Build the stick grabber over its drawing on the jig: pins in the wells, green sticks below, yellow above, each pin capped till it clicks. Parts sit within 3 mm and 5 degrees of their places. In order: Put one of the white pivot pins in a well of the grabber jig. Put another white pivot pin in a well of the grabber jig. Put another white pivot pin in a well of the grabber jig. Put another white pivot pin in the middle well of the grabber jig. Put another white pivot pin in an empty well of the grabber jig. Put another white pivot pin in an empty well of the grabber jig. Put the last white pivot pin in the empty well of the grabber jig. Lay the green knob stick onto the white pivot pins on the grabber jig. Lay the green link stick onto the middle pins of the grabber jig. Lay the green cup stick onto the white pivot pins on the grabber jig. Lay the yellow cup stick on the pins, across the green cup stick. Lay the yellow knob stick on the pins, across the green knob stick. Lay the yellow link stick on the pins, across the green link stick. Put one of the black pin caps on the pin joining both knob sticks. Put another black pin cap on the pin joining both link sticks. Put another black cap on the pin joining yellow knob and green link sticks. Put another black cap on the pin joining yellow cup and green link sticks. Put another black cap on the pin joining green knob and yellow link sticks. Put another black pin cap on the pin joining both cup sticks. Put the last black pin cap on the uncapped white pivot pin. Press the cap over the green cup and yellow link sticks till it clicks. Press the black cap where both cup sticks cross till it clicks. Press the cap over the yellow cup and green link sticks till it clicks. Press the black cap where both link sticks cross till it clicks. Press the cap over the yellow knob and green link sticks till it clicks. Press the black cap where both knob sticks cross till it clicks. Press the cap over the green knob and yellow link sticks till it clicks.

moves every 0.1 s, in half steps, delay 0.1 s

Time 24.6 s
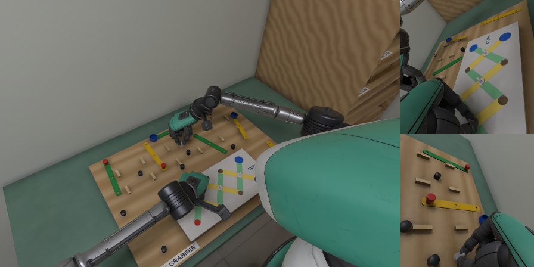C546 R483670398500600500400500498000t515536624i516552626m506543572r490540564l479539558e588626378 L500666340501600505467506406000t515462624i516446626m507455563r490458556l478458551e432608254

R501498498t501512496i502489496m500500497r500500497l501501497 Lt501491498i501509497
R502488496m500500497 L501500498t500497499i500503499
R508476492501500498500m500500497r500500497l500500498 L500502500t500501500i500499500
R525460478500500496500m500500497r499500497l500500498 Lt500501500i500499500
R543450458500500496500 Lt501502500i500498500
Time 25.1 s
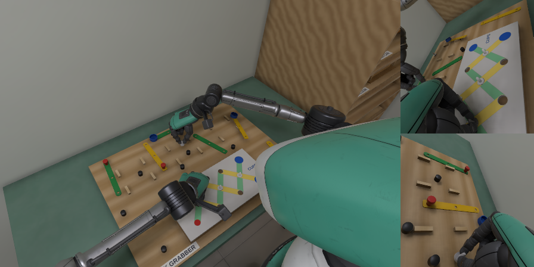C546 R485666396501600500400501498000t515537624i517553626m506543567r490540559l479540554e591624378 L500666340501600505467505406000t515463624i516444626m507455563r490458556l478458551e432608255

R561456441501500494500m500500497r500501497l500501498 L501498498t501502500i500498500
R573470429500500491500 L501494498t500506500i499493500m500500502r500501502l500501501
R577486424498500490500 L500486500t500509500i499491500r501503503
R577498424498500490500t502511497m500501498r499501499l500501499e570486494 L499476502t500506500m500501507r500502506l501502505
R576508426498500490500 L496462509m500501504r500501504l501501503
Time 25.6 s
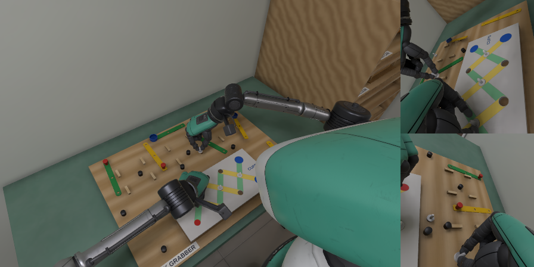C546 R504659379507600501400507498000t515537624i517553626m506544564r490541557l479541552e608621378 L500664341501600505467505406010t515471624i515436626m507456566r490460559l478459553e432607254

R573516429499500493500 L490454522498500499500m500502505r500500503l501501506
R555518443499500493500m500501500r500502499 L477466547497500501500i500500499m499501504r500499504e505474528
R538518462 L467490571495500502500r500500504l500501504
R519512482 L458520586495500502500l500500502
L456540586496500500500m500499502r500500502
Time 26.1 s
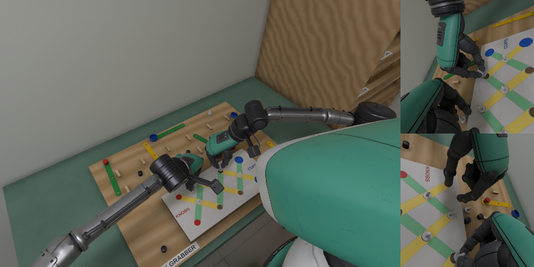C546 R517663367512599501401512499000t515537624i517553626m506545563r490543556l478541551e619620375 L495658352500600503467503406011t515472624i515435625m506458572r490460565l478461559e433603260

L465540565497500501500
L477530542m500499502
L489516521
hold
hold
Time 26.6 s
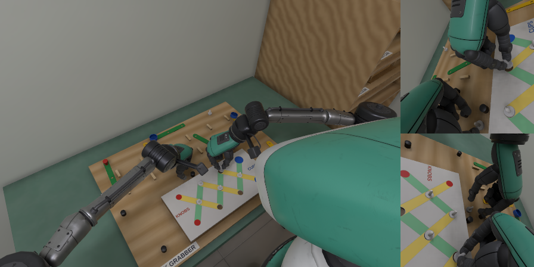C546 R517663367512599501401512498000t515537624i517553626m506545563r490543556l478541551e620620375 L488665365500600500467500406011t515471624i515434625m506457574r490460566l478461560e436607270

hold
R499504502 L500514500t500495500i500504500e501498503
R497510503500498500500 L500526500500498500500
R497510501 L500524500t500495500
R500506500499500502500 L500518500t500495500i500504500
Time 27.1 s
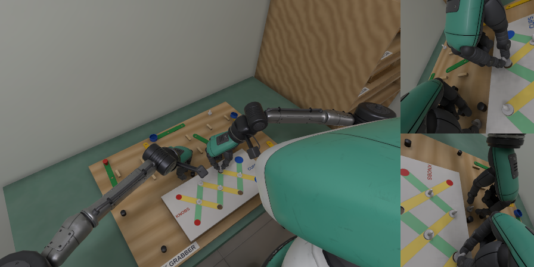C546 R516664367512599501401512497000t515537624i517553626m506545563r490543556l478541551e619620375 L488669365500600501468500405006t515467624i515438625m506457574r490460566l478461560e436607270

R500504500499500506500 Li500504500
R502504501500500511500 L501502498t499496500i500504500
R506504501499500522500 Lt500495500i501504500
R509504500501500529500 Li501504500
R507502499502500521500 Lt500495500i500504500
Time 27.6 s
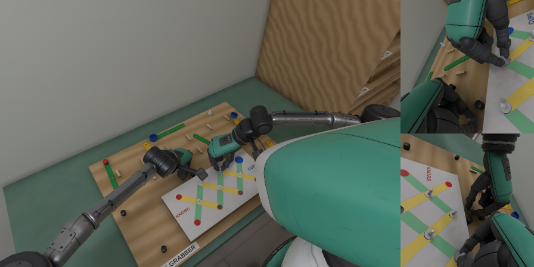C546 R517666367498600500400498497000t515537624i517553626m506545563r490543556l478541551e627620372 L488671365500600501468501405000t515461625i516443626m506456574r490460566l478461560e437608270

R503500499500500509500 Lt500497499i500503499
Lt501493497i501507497m500500498r500500498l501500498
Lt501489495i502511495m500500497r500500497
Rt501509497i501491497 Li502510496m500500497l501500497
Rt500503499i500497499 Lt502488496i502510497m500500497r500500497
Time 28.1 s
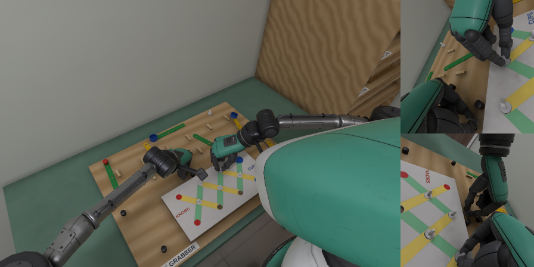C546 R517666367494600500400494497000t515537624i517553626m506545563r490543556l478541551e629619371 L488671365500600501468501405000t515460624i516444625m506456572r490460564l479461558e437608270

R500500500t500499500i500501500 Lm500500497r500500497l500500498
Rt500499500i500501500 Lm500500497l500500498
Rt500498500i500502500 L500498500t501490497i501511496m500500497r500500497l500500498
Rt500498500i500502500 L500488500
R500496500t500494500i499507500m500499502r500499501l500499501 L501476498m500500497r500499497l500499498
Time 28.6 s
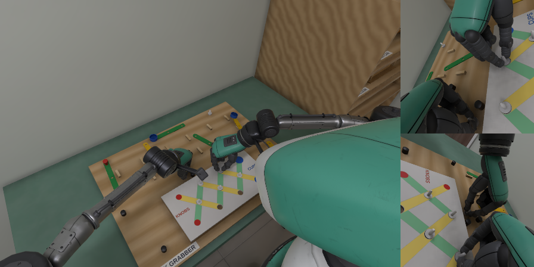C546 R517666367494600500400494497000t515535624i516555626m506545563r490543556l478541551e629619371 L488670365500600501468501405000t515460624i516444625m506456568r490460560l479460554e437608270

R501488503t501489500i499510500m500501504r500499502l501498503 L508460492497500501500
R500480509t501492500m500500505r500498506l500498505 L518448484
R500478530501502498500t500498500m500499503r500499504l500499503 L538446462495500502500t502489496m500500497r500499498l500499498
R496480555499504497500m500497505r500499507l500500502 L558456442492500503500e496470494
R493488580499506497500m500498504r500499505l501500502 L569474432490500502500e501476503
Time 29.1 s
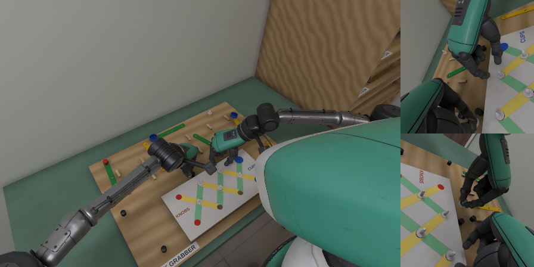C546 R517662372495600500400495498013t515527624i515565626m506544568r490541561l478539555e629619371 L493659359499600498468498405000t515460624i516444625m506456564r490459557l478459552e436604269

R491496594501506498500m500500505r500499503 L574492430490500502500m500499499r499499499e503486508
R492500599501508498500m500500502r500500502 L575514428490500502500e506498516
R492498599501508498500m500501502r500500501l500500502 L570526430490500502500e508504521
R493500600501506498500 L555532445
R492498599501506498500l500500502 L537526466495500502500
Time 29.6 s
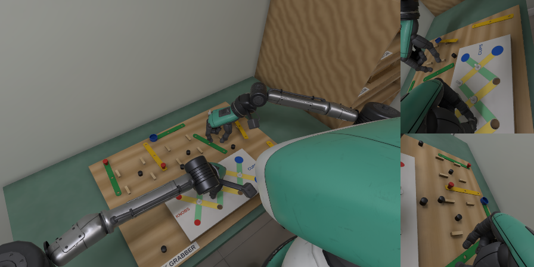C546 R514661399497600500400497505011t515528624i515565626m507544574r490540566l479539558e620620375 L513661340496599490468490406000t515460624i516444625m506455563r490458556l478459551e437602273

R492500599501508498500 L519514482
R492500599501508498500e452498516
R493498600503508499500e444494517
R492500599503506497500e439494515
R492508597502506496500
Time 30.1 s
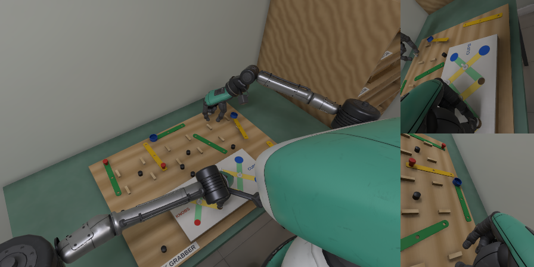C546 R512661426499600500401499511011t515528624i515565626m507544574r490540566l479539559e606620379 L516663337496599489468488406000t515460624i516444625m506455563r490458556l478459551e438603274

R492516593501508498500
R494516574 L500500500
R496516549503504499500
R498510523
hold
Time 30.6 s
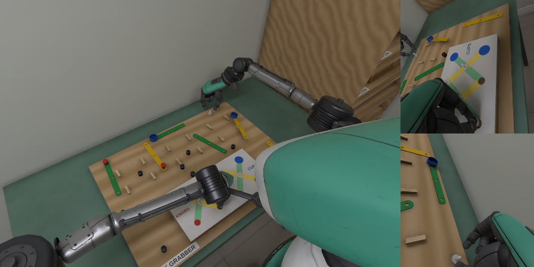C546 R510665442500600499401500515011t515528624i515565626m507544574r490540566l479539559e591619380 L516663337496599488468488406000t515460624i516444625m506455563r490458556l478459551e438603274

hold
hold
R500514500t500503500i500495500 L498504499498502499500
R500526500t500505500i500493500 L498508499496502500500
R501526498t500505500i500493500 L498510499
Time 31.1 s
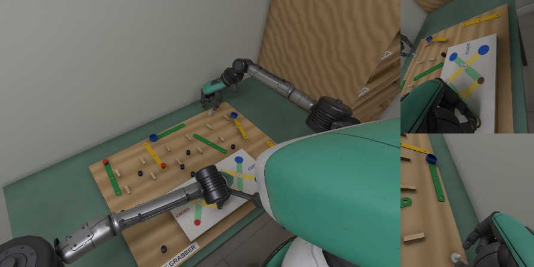C546 R510668442500600500401500515007t515530624i515561626m507544574r490540566l479539559e591620380 L515664337496599487468486406000t515460624i516444625m506455563r490458556l478459551e438603274

R501516498t500505500i501493499 L500506500500500500500
R500506500t500504500i501493499 L502504501505500498500
Rt500504500i501494500 L501502498511500496500
Rt500504500i501496500 L498504495520500494500t503490497r500499500
R501500498t500502499i500498499 L497504492527500492500
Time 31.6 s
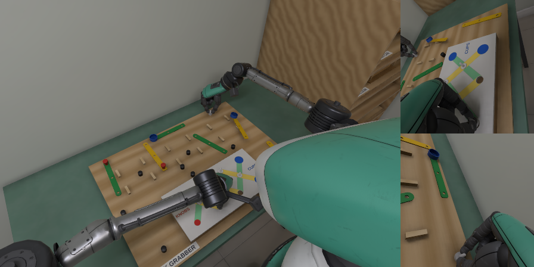C546 R510670442500600500401500515000t515535625i516554626m507544574r490540566l479539559e591621379 L515666337497600492467492406000t515460624i516444625m506455563r490458556l478459551e437605273

Rt501506498i501494497m500500499r500500499l500500499 L497504492520500494500
Rt501510496i501490495m500500497r500500497l501500497
Rt501511496i502490496
Ri502490496m500500497r500500497
R500496500m500500497r500500497l501500498 Lt501492497i501508497
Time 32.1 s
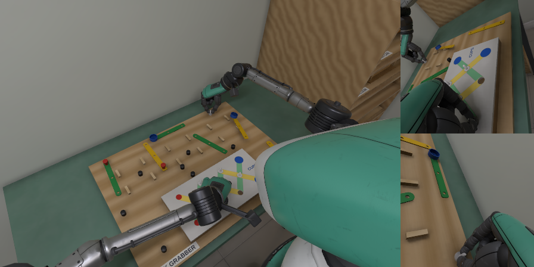C546 R510670442500600500401500515000t515537624i517553625m507544571r490540563l479539557e591621379 L515666337501600503467503406000t516460624i516444625m506455563r490457556l478459551e435608266

R500488496m500500497l500500498 Lt500497499i500503499
R502476490m500500497r500500497l500500498 L500500500t500501500i500499500
R508460466501494498500m500500497r500500497l500500498 Lt500501500i500499500
R515450437499486497500 Lt501502500i500498500
R518456410499480497500m500500497r500501497l500501498e571488496 L501498498t500502500i499497500
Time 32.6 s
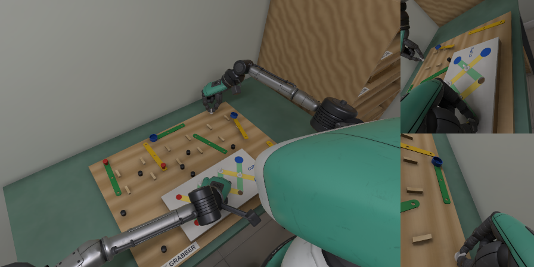C546 R512663435501600501401501510000t515537624i517553625m507544566r490540559l479539553e599620380 L515666337501600503467503406000t515462625i516443625m506455563r490457556l478459551e435608266

R522470394499478497500 L501494498t500507500i499494500m500500502r500501501l500501501
R523486388498476495500 L498486499500502500500t499509500i499493500r500500503l500501504
R524498386498476495500t502510497m500501498r499501499l500501499 L490476502m500501507r500501504l500501503
R524502386498476495500 L465462511500508500500m500503506r500502507l501501506
R524500386497476497500 L436456516498516499500m500501507l501501504
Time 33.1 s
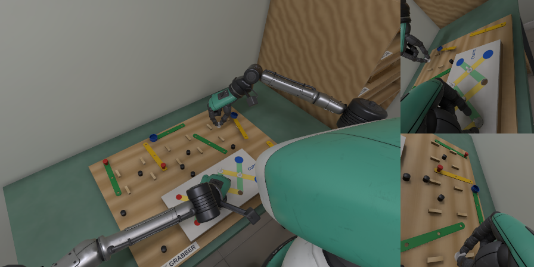C546 R518659410504600502400504492000t515537624i517553625m507545563r490541557l478541552e613619377 L514663337501600503466503406011t515471625i515435625m506456567r490458560l478460554e435607265

R522500385497476497500r500502499l500501499 L412464522498522499500m500500505r500501505l501501504e486464437
R522500385498476495500 L397480527500524500500r500500502
R523500388498476495500 L390492531499526502500m500500502r500500502
R523502388498476495500e528488491 L389498530499526502500l500500501
R523500388500476496500 L390500531499528502500
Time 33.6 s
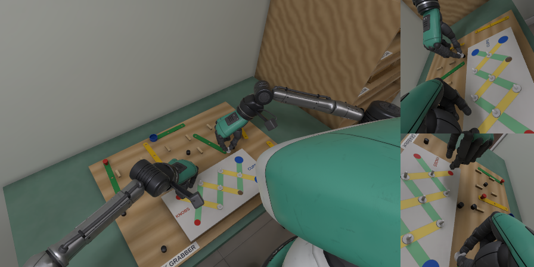C546 R524659380507600503405508471000t515537624i517553625m507545563r490543556l478542551e624618373 L488656343501600502447502415011t515472625i515434625m507457573r490460566l479461559e432600251

R523500388500476496500 L391500529499528502500
R523508388500476496500 L391500529499528502500
R521516393500478496500 L391500529499528502500
R516518418499482497500 L391500529499528502500e505508537
R511518446498488499500 L390500531499526502500e508504547
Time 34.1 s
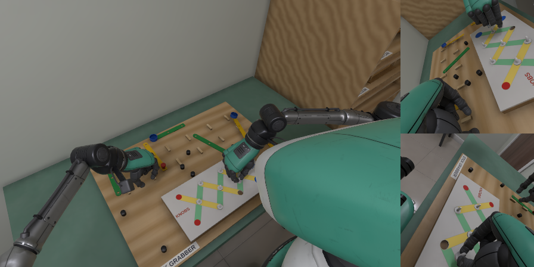C546 R530661352510599506413512452000t515537624i517553625m507545563r490543556l478542551e629617371 L459656351501600501428501430011t515472625i515434625m507457574r490460566l478461560e432604252

R506510472498494499500 L390500531499526502500e513504560
R502504490 L396502529499524502500
L419500521501520503500
L446502513499514502500
L473498506
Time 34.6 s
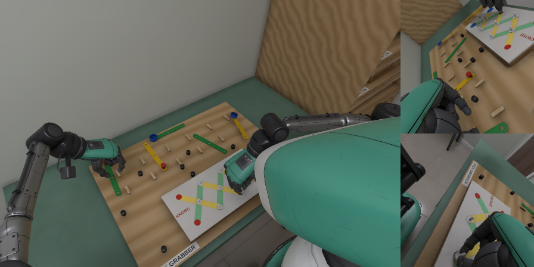C546 R531663347510599506415512449000t515537624i517553625m507545563r490543556l478542551e629618371 L434657357501600501415501447011t515472625i515434625m507457574r490460566l478461560e435606267

L490498502
hold
hold
hold
Lt500504501i499494501
Lt500516502i499481502
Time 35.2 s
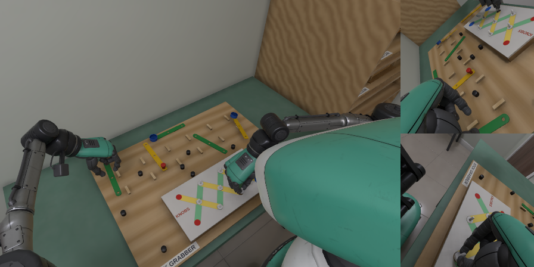C546 R531663347510599506415512449000t515537624i517553625m507545563r490543556l478542551e629618371 L432656358500600500414500448013t515473625i515433626m507457574r490460566l478461560e437606271

Lt500530501i500468500
Lt501534498i501468497
Lt500525496i501479496
Lt500513497
hold
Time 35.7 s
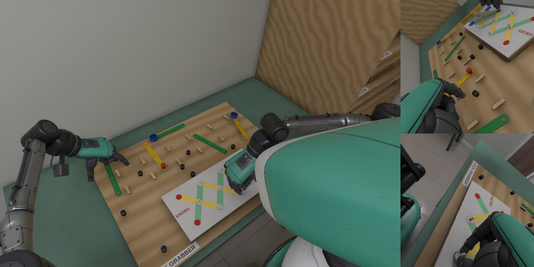C546 R531663347510599506415512449000t515537624i517553625m507545563r490543556l478542551e629618371 L432656358500600500415500448068t515509624i515396624m507457574r490460566l478461560e437606271

Li500499500
hold
hold
hold
R499504502502500501500 Lt500492501i500504501
R497510501 Lt500486502i500509502
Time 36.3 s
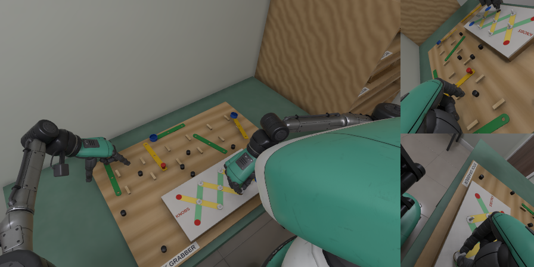C546 R531664347510599506415512449000t515537624i517553625m507545563r490543556l478542551e629618371 L432656358500600500415500448069t515510623i515396624m507457574r490460566l478461560e437606271

R497510501 Lt500485499i500511501
R497506501 L503500499501500503500t500488494i500514496
R500504500498500504500t503510497 Lt500490488i500512492
R501502498496500509500 L501502498t501489484i500512485
R505502502489500519500 L501514498t501490488i501511486
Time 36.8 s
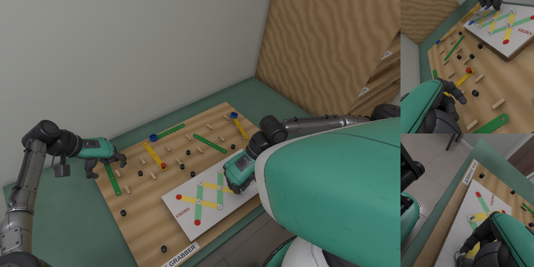C546 R531665347507600505415509449000t516537624i517553625m507545563r490543556l478542551e630618370 L432657358499600500415499448037t516489614i515417617m507457574r490460566l478461560e436606270

R509504504485500524500 L501528498t501488493i501510491
R507504505490500518500 L500532500t500497498i501508497
L500530500t501496499i501503499
R500500500499500502500 L500536500t500498499i500503499
L500542500i500502500
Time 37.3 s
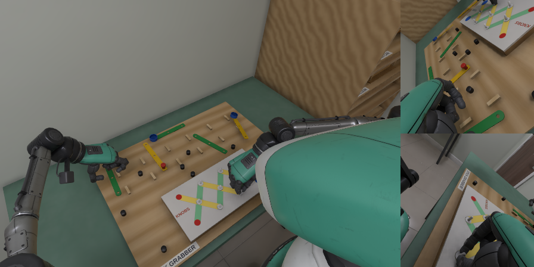C546 R531666348495600498415495448000t517537624i517553625m507545563r490543556l478542551e637615366 L432665358499600500415499448022t517479607i517428608m507457574r490460566l478461560e437610270

L501538498t500501500i500501500e501510503
L500528500t500499500i500503500r500500499l501500499
L500514500i500501500r501500500l501500500
Li500502499r500500499
Li500499500r500500501
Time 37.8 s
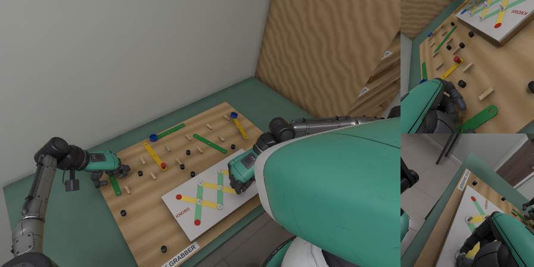C546 R531666348495600498415495448000t517537624i517553625m507545563r490543556l478542551e637615366 L432671358499600500415499448018t516477606i517431608m507457574r490460566l479461559e437612271

hold
Rt501507498i501492497 L500502500t501498500i500502500
Rt500502499i500497499 L500516500t501496500i501505500
R500500500t500499500i500501500 L500528500t501495500
R500502500t500499500 L500528500i500504500
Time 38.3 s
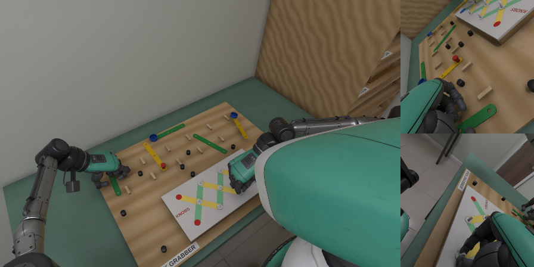C546 R531666348495600498415495448000t516536624i517553625m507545563r490543556l478542551e637615366 L432674358499600500415499448014t517474606i518434607m507457574r490460567l479461560e437612271

R500500500t500499500i500502500 L500518500i500504500
R500498500t500498500i500502500 L500510500t500498500i500504500
R499494502t500494500i499508500m500500502r500499501l500499501 Lt500498500i501504500
R494486515500496500500t500493500i499509500m500501504r500500503 Lt500497500i500504501
R484476532500492500500t499495500m500499506r500499505l501498505 Lt500496500i500504501
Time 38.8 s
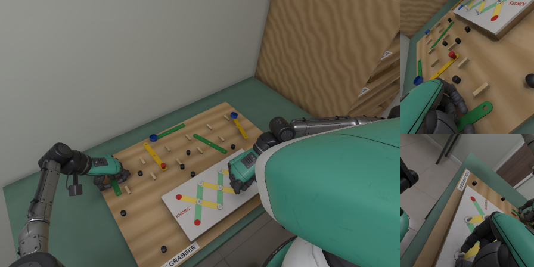C546 R531665349495600498415495447007t516530624i516561625m507545565r490543557l478541551e636616367 L432677358499600501415499448006t517469606i518440607m507457574r490460567l479461560e438614272

R470464559501488498500i499504500m500497506r500497505l501499504 Lt500496500i500504501
R459456583501484498500i499502500m500498505r500498506l501499506e440510533 Lt500499499i500501499r500500499
R455466594501482498500m499500505 Lt501497498i501503498m500500498r500500497l500500498
R454482595502480496500m500500502r500501503l500499504 Lt501495496i501506496m500500497l500500497
R454494595502480496500m500500502r500500502l500500502 L499498497i501506497m500500497r500500497
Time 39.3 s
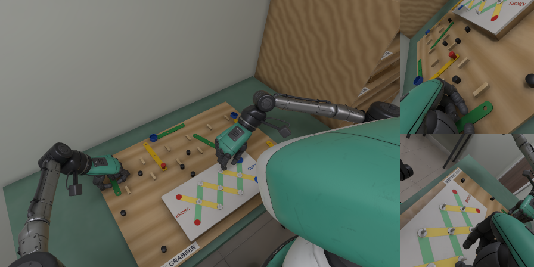C546 R521657369497600498424496435011t515528624i515565625m506543573r490541565l479539558e621619374 L432677358499600501415499448005t518468606i518440607m507457572r490460564l479461558e438614272

R453496597503480499500l500500501 L499492497t500495497m500500497r500500497l501500497
R453500597503480499500 L500482500m500500497r500500497
R454500595505480498500m500501501e404492519 L502474501501498498500m500500497r500500497l501499498
R456500594505482498500e398482514 L512472499500488500500m500500497r500500497l500500498
R458500591505482498500e395476506 L522472494500476500500
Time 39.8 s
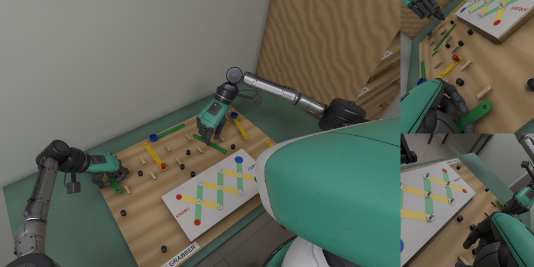C546 R509656395499600499437498422011t515528624i515565625m507544574r490540566l478539559e595620380 L433673358499600500416499445005t518468607i518440608m507457567r490460560l479460554e437613270

R468498569503486499500 L539468491502458501500m500500497r500499497l500500498
R478500545503490499500 L556472487502440501500
R490500524 L567470488501430503500e480462426
R498500510 L570470489502430501500m500499498r499499499l500499499e488454442
L570472489502432501500
